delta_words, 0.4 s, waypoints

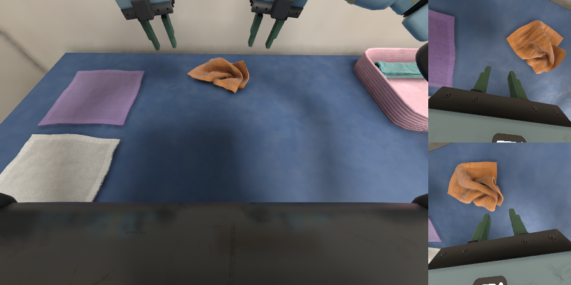R 129 211 439, -11 98 14, 99 11 2, 41. L -137 213 436, 11 98 14, 99 -11 1, 38. Base. Head 0 61. Camera 375, 0 88 48, 100 0 0

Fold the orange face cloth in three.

R right 9 up 2 near 6 ccw 3 open 3 L right 4 down 6 away 7 tipaway 1 tipleft 1 open 3 B500500500
